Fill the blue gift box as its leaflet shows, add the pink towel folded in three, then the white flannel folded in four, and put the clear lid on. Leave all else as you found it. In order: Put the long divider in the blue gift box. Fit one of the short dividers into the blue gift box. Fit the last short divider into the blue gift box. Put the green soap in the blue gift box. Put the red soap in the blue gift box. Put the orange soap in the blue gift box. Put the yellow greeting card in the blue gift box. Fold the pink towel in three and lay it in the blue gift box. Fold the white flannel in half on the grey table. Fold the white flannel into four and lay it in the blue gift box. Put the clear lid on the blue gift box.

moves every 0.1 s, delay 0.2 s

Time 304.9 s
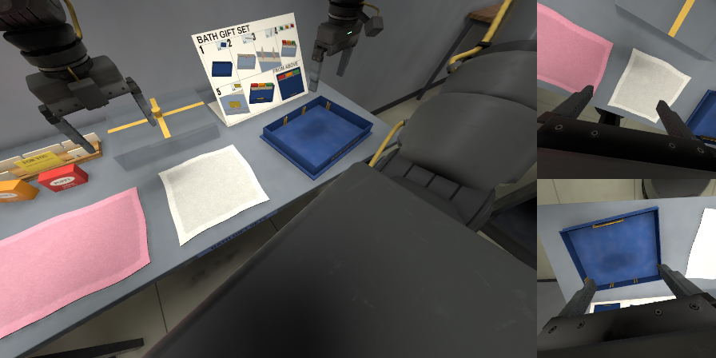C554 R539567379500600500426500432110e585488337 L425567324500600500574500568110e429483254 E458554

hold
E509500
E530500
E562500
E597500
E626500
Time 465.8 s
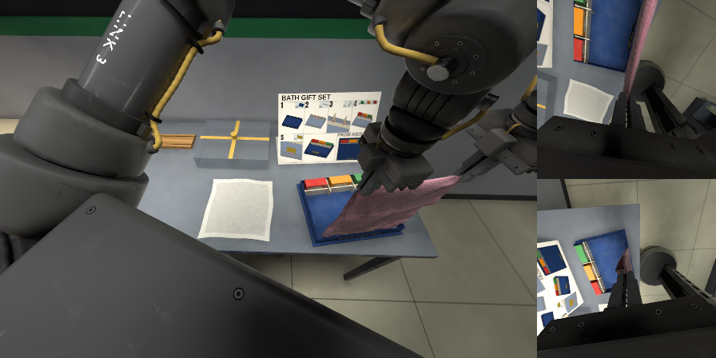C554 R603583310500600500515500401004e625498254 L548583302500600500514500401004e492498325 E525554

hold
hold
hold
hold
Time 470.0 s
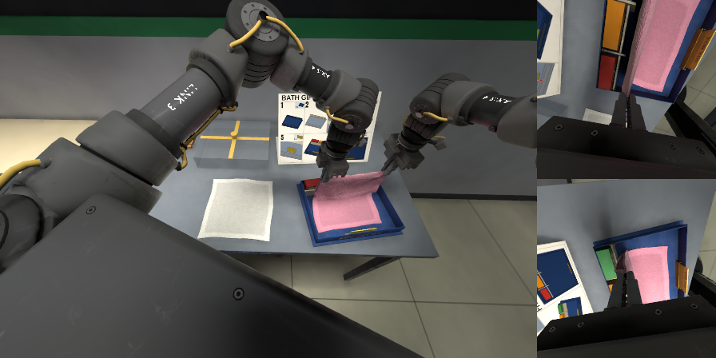C554 R601634352499600500514500401004e602542293 L546634344500600500514500401004e492534342 E525554

R506514463 L506515462e513510493
R505518466 L505518466e514511492
R504522470 L503521470
R503524472 L502525473
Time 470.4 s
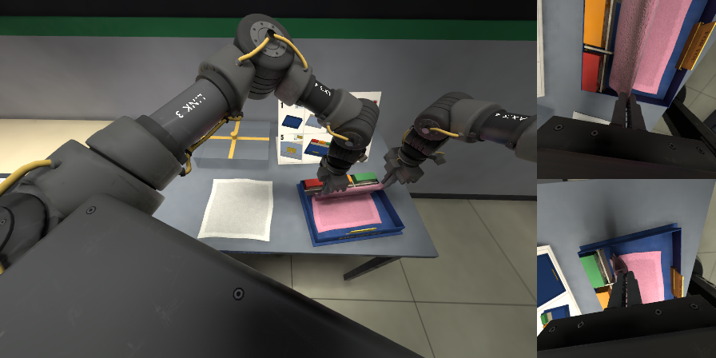C554 R602640342500600500514501401004e613543288 L548641335500600501514501401004e495539341 E525554

R503525473 L503526473
R504528474 L503528475
R504529477 L503528477
R503528481 L502528482
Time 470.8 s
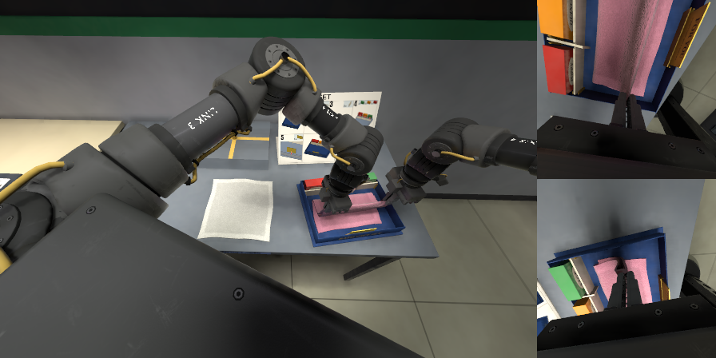C554 R604650330500600500514500401004e622548281 L550650322500600500514500401004e501546337 E525554

R502524487 L501524486e504527495
R501519490 L500519491e500527498
R500514494 L500514494e500521498
R500507497 L500508497
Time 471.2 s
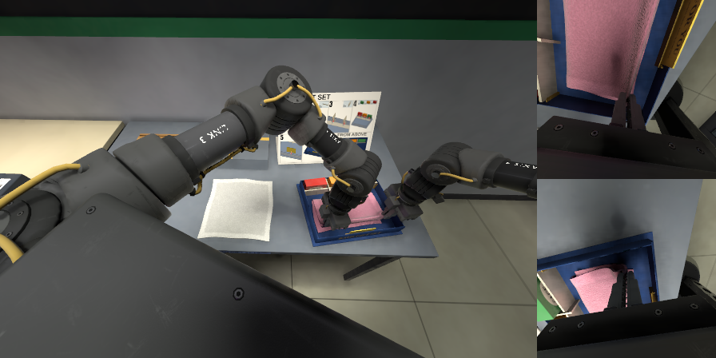C554 R605661323499600500514500401004e625555278 L551661315500600500514500401004e504556335 E525554

L500503498
hold
hold
R500500500
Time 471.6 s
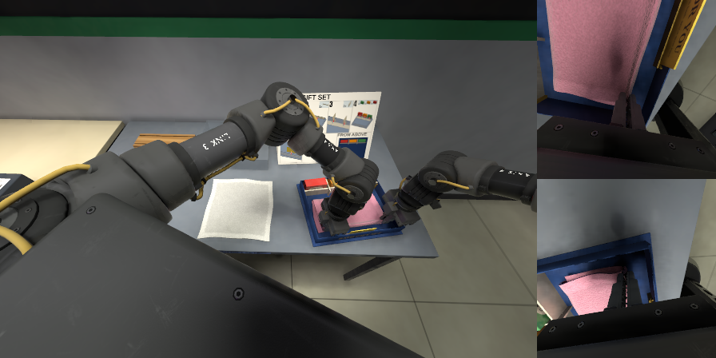C554 R605665321500600500514500401004e626557277 L551665313500600501514500401004e504562334 E525554

R500500500500500500518 L500500500500500500518
hold
hold
hold
R500500500
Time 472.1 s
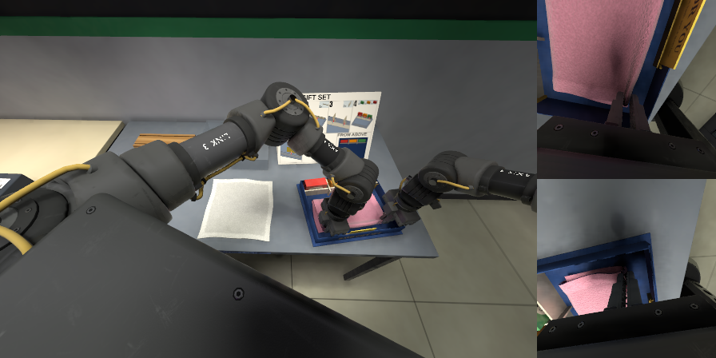C554 R605665321499600500514500401004e626557277 L551665313500600501514500401020e504562334 E525554

hold
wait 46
R500493500 L500492500
R500484500 L499483500
R500470500 L498470502
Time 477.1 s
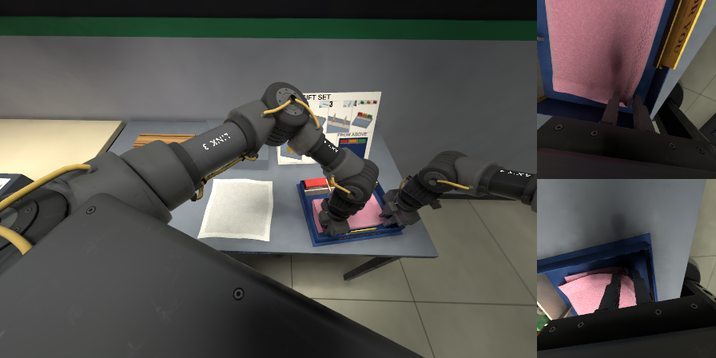C554 R605665321500600500514500401022e626557277 L551665313500600500514500401022e504562334 E525554

R499462500e505471496 L493463504
R499465500 L482466512
R500476500 L469476520
R500488500 L460488527e462485526
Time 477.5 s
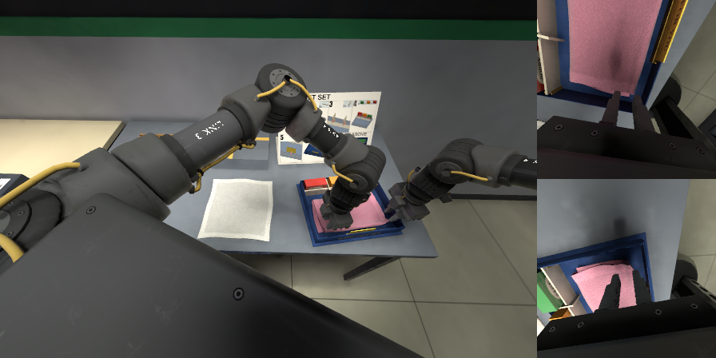C554 R605653321500600501514501401022e628550276 L549653314500600501514501401022e502555336 E525554

L459496528e461489524
L466500523
L477500514
L489500506
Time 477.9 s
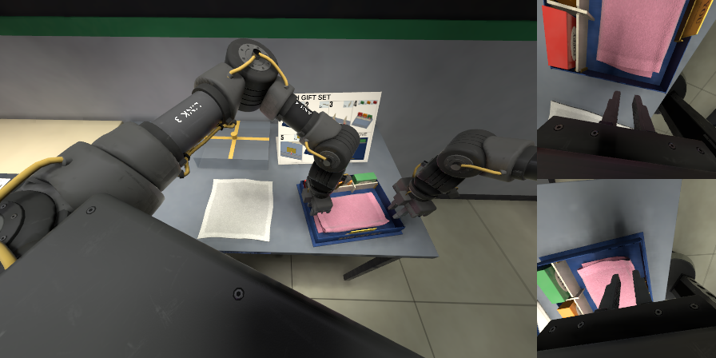C554 R606649321500600500514500401022e629546274 L534649324501600501514500401022e489548345 E525554

hold
hold
hold
hold
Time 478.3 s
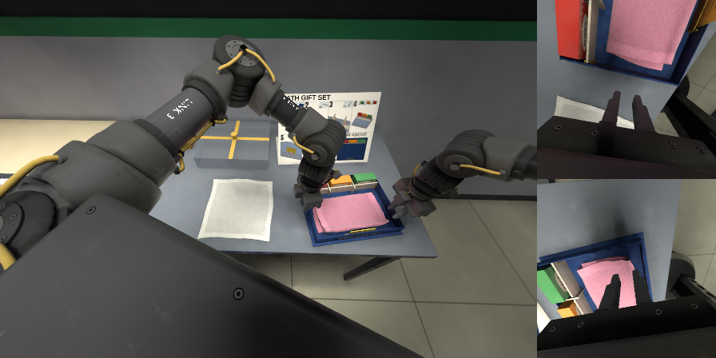C554 R606649321500600500514500401022e628546275 L530649327500600501514500401022e482548349 E525554

B500500503
B502500513
B504500528
R498500501 B507500544
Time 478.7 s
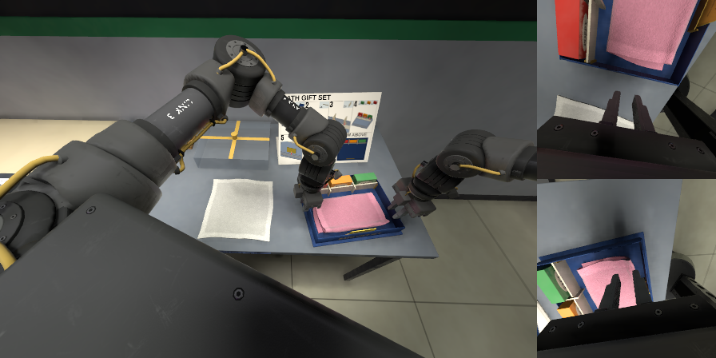C554 R605649321499600500514500401022e629546274 L530649327500600501514501401022e483548349 E525554

R497500503 L498501502499500500500 B508500556
B510501567
L498500501 B510501573
R499499500 B511501576
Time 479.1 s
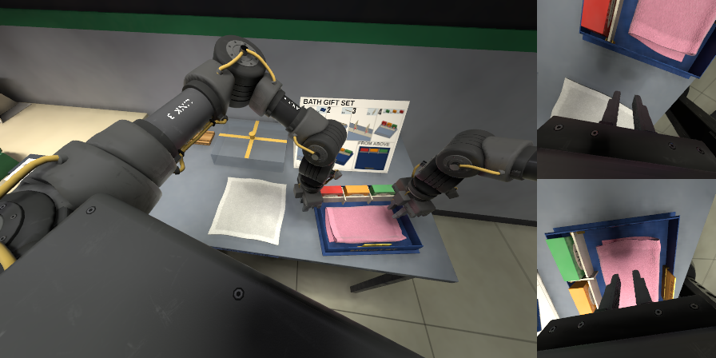C554 R605649321499600500514500401022e629546271 L530649327500600500514500401022e485548348 E525554

B511501577
B511501575
B510501569
B509501560
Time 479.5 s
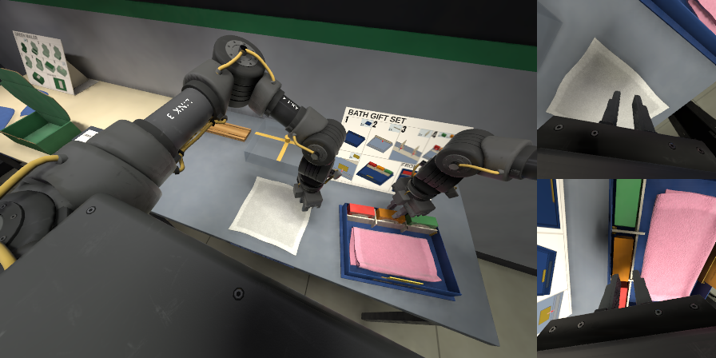C554 R605649321499600500514500401022e629546271 L530649327500600500514500401022e485548349 E525554

B507500548
R501500498 B505500535
L501499498 B503500521
R502500498
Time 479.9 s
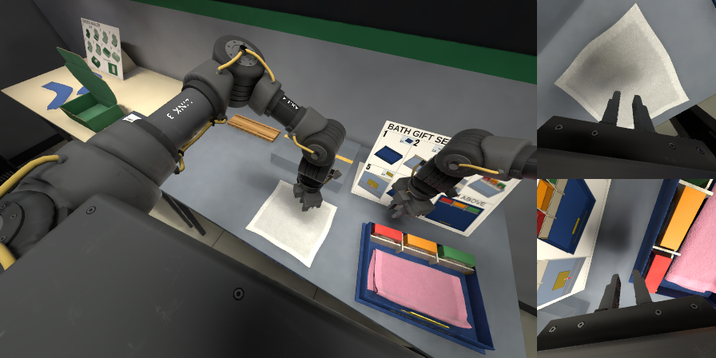C554 R605649321500600500514500401022e629546273 L530649327500600500514500401022e484548348 E525554

R502500498 L502500499
hold
hold
hold
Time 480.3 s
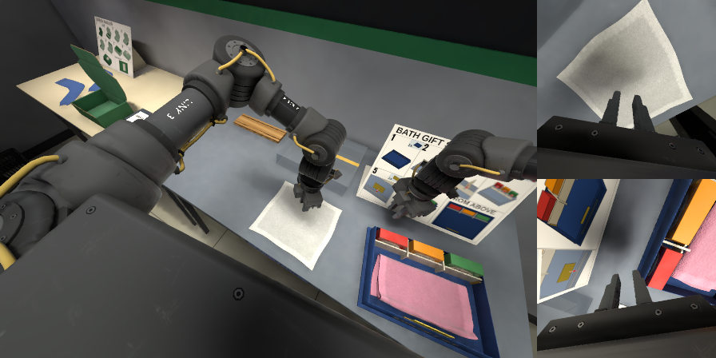C554 R606649321500600500514500401022e628546275 L530649327500600500514500401022e482548349 E525554

L499500500
hold
hold
hold
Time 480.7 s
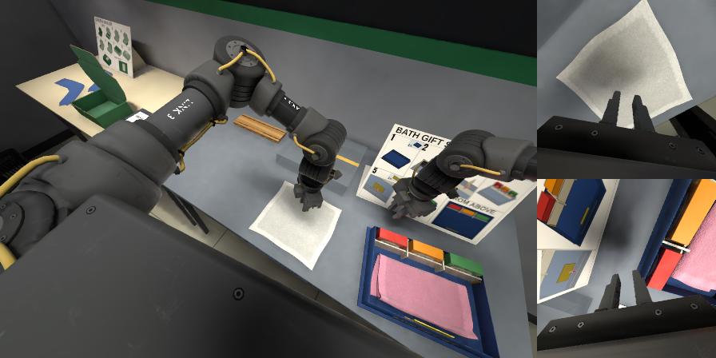C554 R606649321500600500514500401022e629546274 L530649327500600500514500401022e483548349 E525554

R493500498500503500514 L495502502500504500514
R483500496500506500500 L488504506500509500500
R468501493500512500500 L478508512500516500500
R456501490500517500500 L469511516500523500500
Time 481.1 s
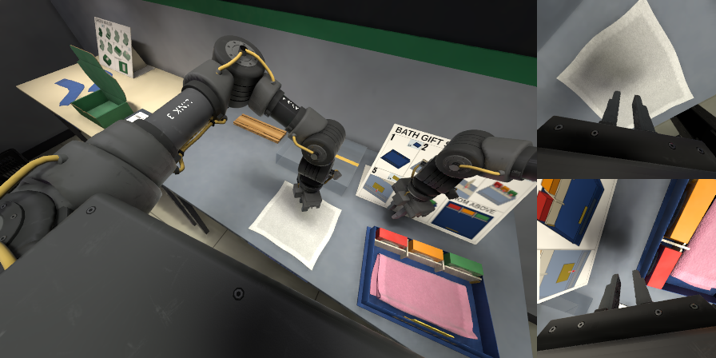C554 R604649321499600500512500401022e628546275 L529649328500600500510500401026e482548349 E525554

R448502488500520500500 L463514519500528500500
R445502488500521500500 L461515520500530500500e467502511
R446502487499521500500 L462515520500529500500e466504510
R446502487499522500500 L465513519500527500500e465509509
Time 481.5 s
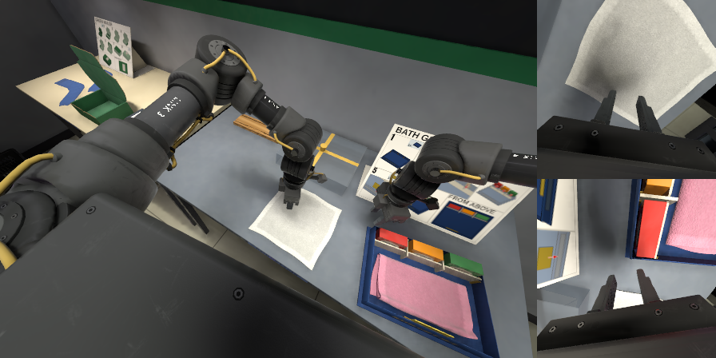C554 R587649316500600501488501401036e625549278 L517654334500600500478500402036e473549353 E525554

R446502487500522500500 L474509513500520500500e472511506
R446504487500521500500 L484506509500512500500
R453510489500519500500 L493503504500506500500
R463518491499515500500 L497502502
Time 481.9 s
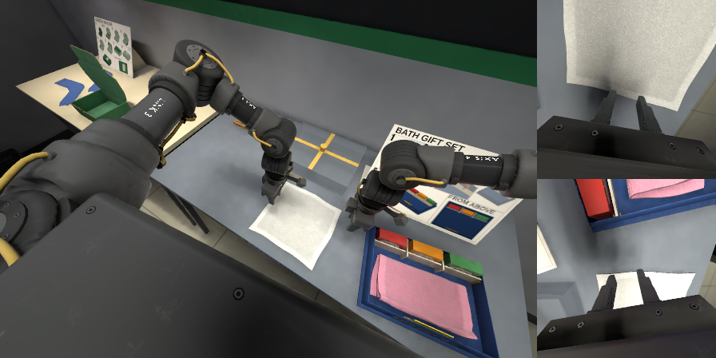C554 R565651311500600500460501409036e615553286 L504659340500600500448500415036e459552356 E525554

R479520495500509501500e481516509 L499500501501501500500
R492517498e492512503 L500500500500501500500
R499511500
R501505500500500500500
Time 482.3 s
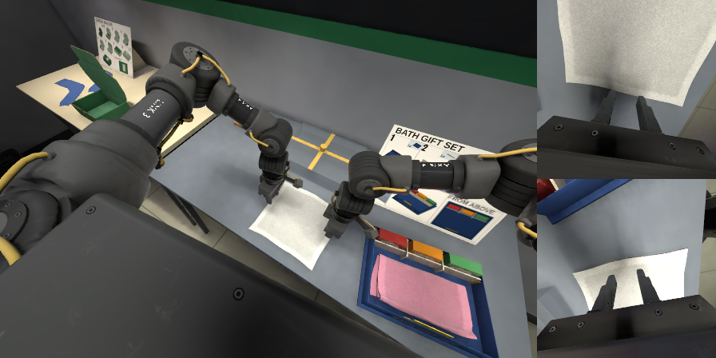C554 R552657308500600500444500417036e603560293 L503660341500600500444500417036e457553356 E525554

R501502499 L500499500
hold
hold
hold
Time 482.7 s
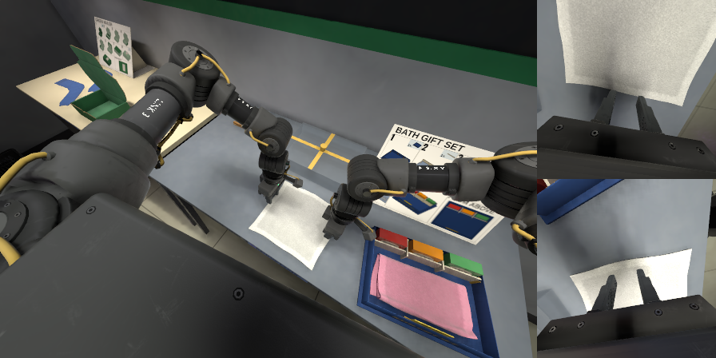C554 R552659308500600500444500417036e603562293 L503659341500600500444500417036e457553357 E525554

R500508501 L500508500
R500517501 L500517499
R499524501 L500525499501500500500
R499525502 L501526500e499528498
R499522501 L501521500
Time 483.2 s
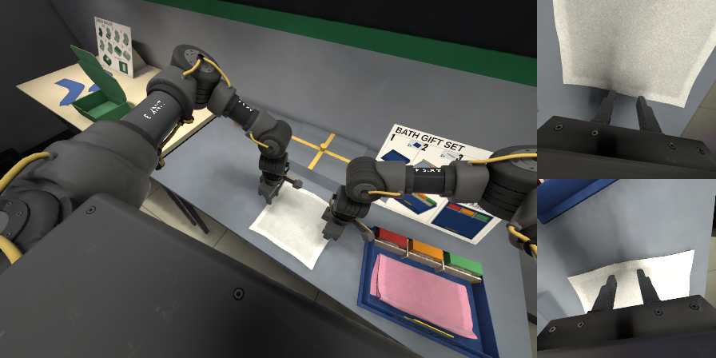C554 R552663308500600500444500417036e603565293 L503662341500600500444500417036e457555357 E525554

R499514500 L500514500
R499506500 L500506500
hold
hold
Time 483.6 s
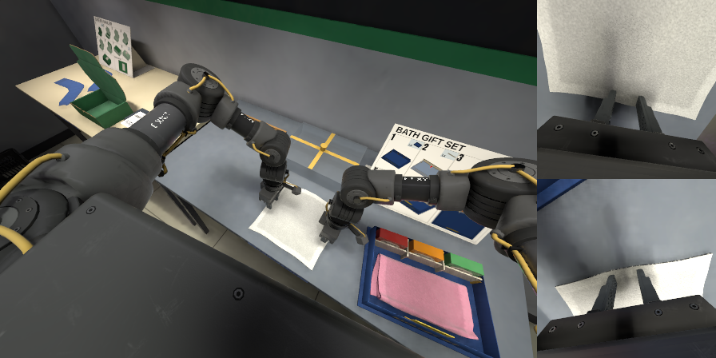C554 R551670309500600500444500417036e601570292 L503670341500600500444500417036e457563356 E525554

hold
R500503500499500500490 L500503500500500500490
R500503500499500500490 L500503500500500500490
R500503500500500500490 L500503500500500500490
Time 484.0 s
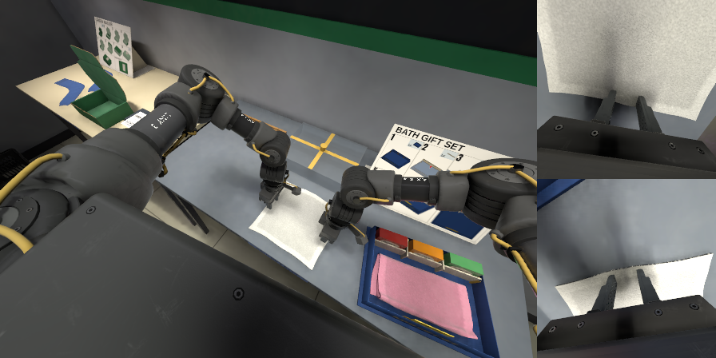C554 R551670309500600500444500417036e601571292 L503670341500600501444501417036e457563356 E525554

R500503500500500500490 L500503500499500500490
R500503500500500500490 L500503500499500500490
R500503500500500500490 L500503500500500500490
R501503500500500500491 L500503500500500500492
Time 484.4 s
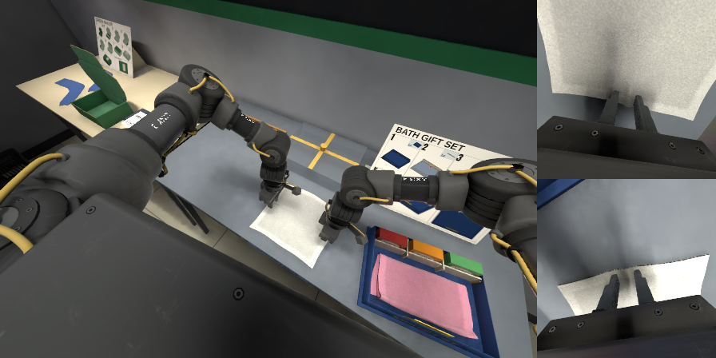C554 R551670309500600500444500417026e601571292 L503670342500600501444501417026e457563356 E525554

R501503500500500500492 L500503500500500500492
L500503500500500500495
R501503500499500500495 L500503500500500500495
hold
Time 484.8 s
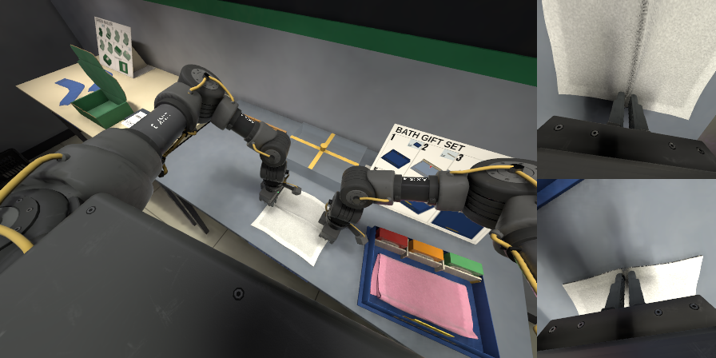C554 R551670309500600500444500417009e601571292 L503670342500600500444501417009e457563356 E525554

hold
hold
R501503501
hold
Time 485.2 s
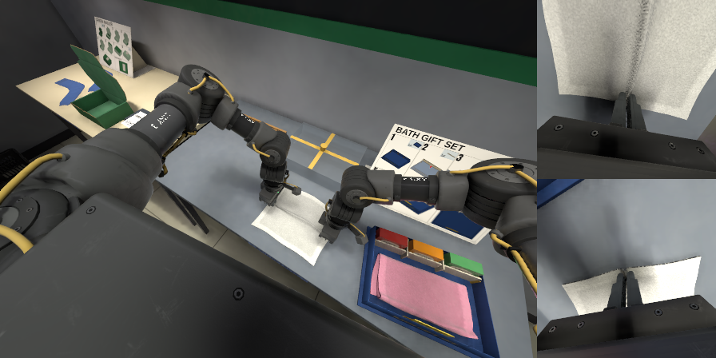C554 R551670309500600500444500417005e601571292 L503670341500600501444501417005e457563356 E525554

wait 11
R501497501 L500497501
R502489502 L500489502
R503476504e504479502 L501475504
R504464505e506471502 L503464505
R507458509e507467501 L507458509
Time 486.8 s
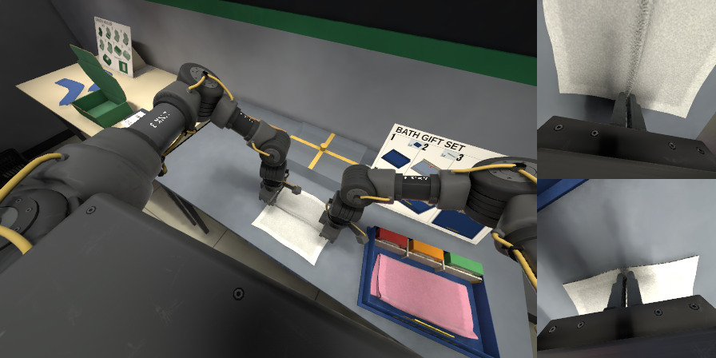C554 R551669309500600500444500417005e601569292 L503669341500600501444501417005e456562356 E525554

R511459514e507467500 L510459515
R517464522 L516463524
R519469528500500500500 L519469528
R520473529 L519473528
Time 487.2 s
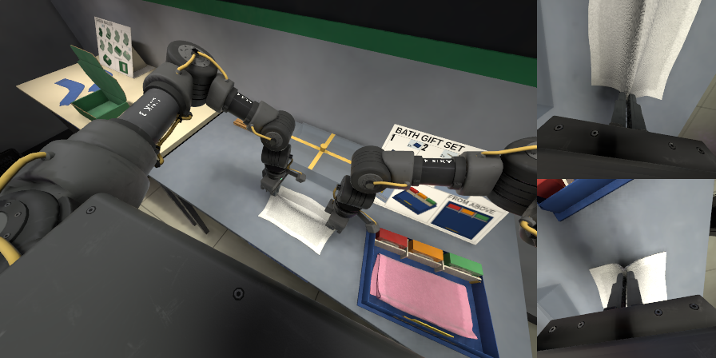C554 R554654313500600500444500417005e604557293 L506654345501600501444501417005e456551357 E525554

R516477523 L515477523
R503491504 L502492504
R490506484 L489506485
R481515472 L480515473
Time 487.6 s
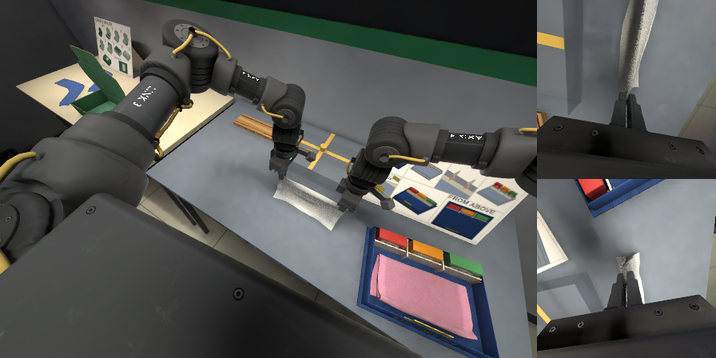C554 R561642323500600500444500417005e606548291 L512642355500600500444500417005e459543356 E525554

R479515470 L479515471e489509502
R480517471e493513504 L480517471e494510501
R483519473 L482519473
R484522474 L483522475
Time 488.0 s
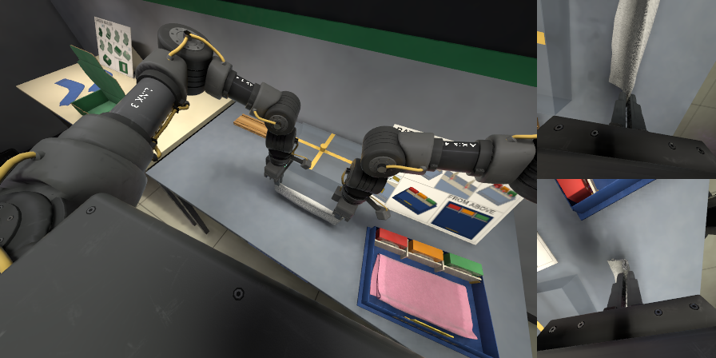C554 R556646315500600500444500417005e606552292 L507646348501600501444501417005e455545357 E525554

R484524475 L484524476
R485527478 L485527478
R487528481 L486529481
R490527484 L489527485
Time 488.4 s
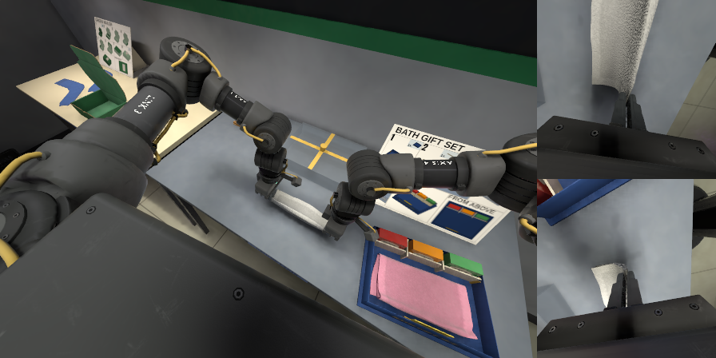C554 R549654304500600500444500417005e602559293 L500654337501600501444501417005e453552357 E525554

R492524487 L491523488
R494518491 L494518491
R496514493 L495515493
R498508496
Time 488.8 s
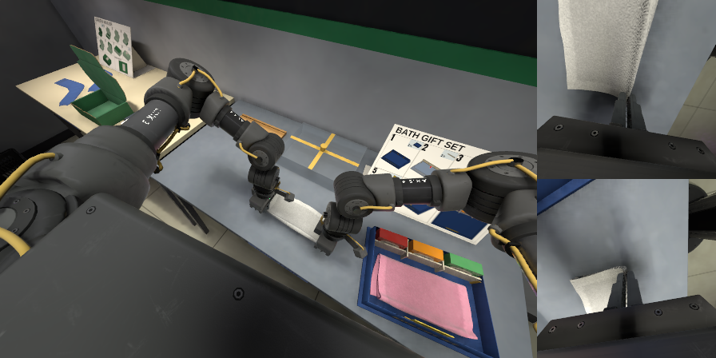C554 R545665298500600500444500417005e598569293 L496665331501600500444501417005e452561357 E525554

L499503499
hold
hold
R500500500500500500518 L500501500500500501517
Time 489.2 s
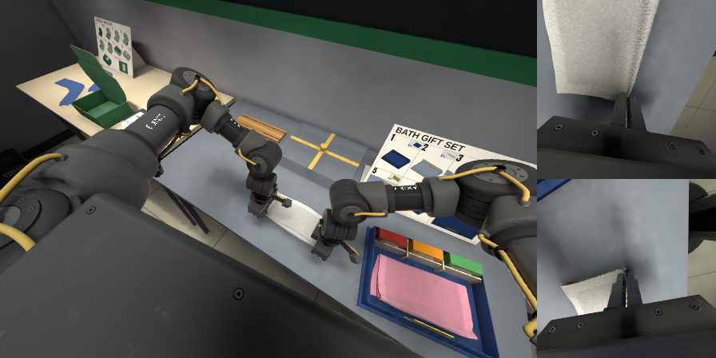C554 R543669296500600500444500417005e597573293 L494669329501600501444501417005e452565356 E525554

hold
hold
hold
hold
L500500500
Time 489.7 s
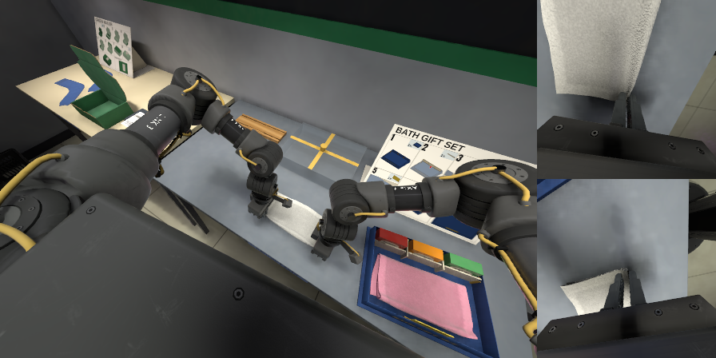C554 R543669296500600500444500417018e597573293 L494669329500600501444500417005e452565356 E525554

hold
hold
hold
hold
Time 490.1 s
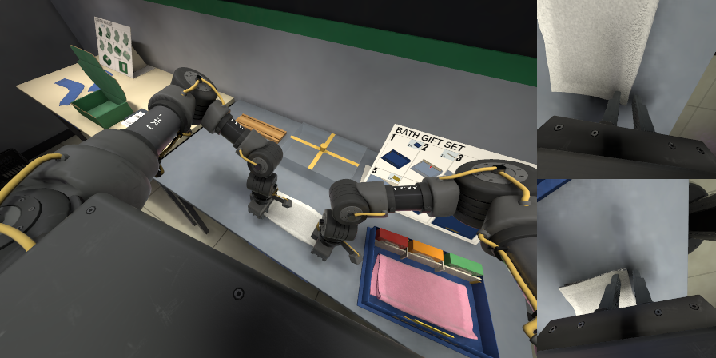C554 R543669296500600500444500417022e597573293 L494669329500600500444500417022e452565356 E525554

R500493500500500500526 L500491500e500490502
R500485501500499500500e500485504 L500481500e500482502
R498478503500496500500 L500467500e498471504
R496476506500490500500 L499457500
R492483512500480500500 L493453503
